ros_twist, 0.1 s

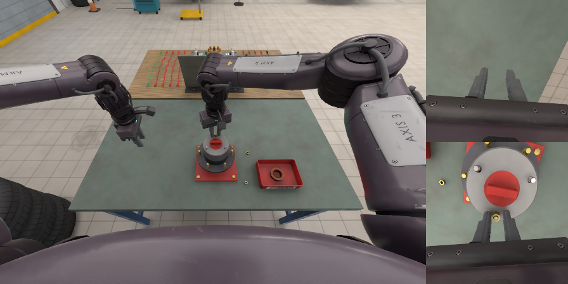R 523 -9 181, -1 -1 -100, -29 96 -1, 19. L 479 288 192, 0 0 -100, -100 -9 0, 30. Base. Head 0 55. Camera 129 2 686, 57 0 -82, 0 -100 0

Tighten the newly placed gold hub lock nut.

right_twist: {linear: {x: -0.003, y: 0.002, z: 0.000}, angular: {x: 0.06, y: 0.03, z: 1.08}}
right_gripper: {position: 0.027}
left_twist: {linear: {x: 0.000, y: 0.000, z: 0.000}, angular: {x: 0.00, y: 0.00, z: 0.00}}
left_gripper: {position: 0.030}
cmd_vel: {linear: {x: 0.000, y: 0.000}, angular: {z: 0.00}}
head: {pan: 0.00, tilt: 0.00}
